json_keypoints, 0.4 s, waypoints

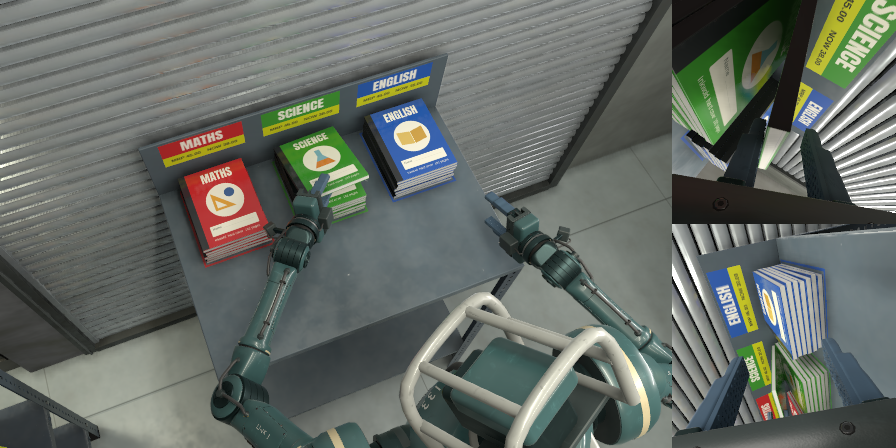R 477 -297 1023, 93 16 -34, -33 -5 -94, 66. L 662 18 1024, 73 -63 -27, 36 2 93, 32. Base. Camera -15 287 2302, 41 -18 -90, -37 -93 2
{"right": {"points": [365.7, -316.6, 1064.0, 491.2, -294.5, 1063.7, 462.4, -299.1, 982.9]}, "left": {"points": [574.2, 93.8, 1056.0, 670.9, 18.4, 1048.5, 652.1, 17.3, 999.6]}, "base": [0.0, 0.0, 0.000]}

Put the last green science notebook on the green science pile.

{"right": {"points": [365.6, -316.6, 1064.1, 491.1, -294.5, 1063.8, 462.3, -299.1, 983.0]}, "left": {"points": [571.0, 93.5, 1044.6, 669.2, 18.2, 1031.3, 637.9, 16.5, 973.3]}, "base": [0.1, 0.0, 0.000]}
